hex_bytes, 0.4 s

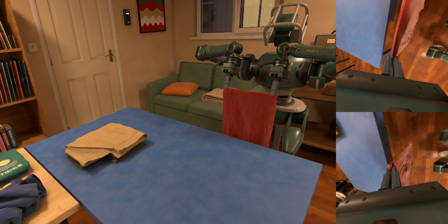R 299 325 1115, -25 92 -29, 60 39 70, 4. L 478 326 960, -26 92 -29, 61 39 69, 5. Base. Camera 1311, -2 37 93, 100 6 0

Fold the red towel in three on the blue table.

800800800800800800FFF800800800800800800EFEB677E6800
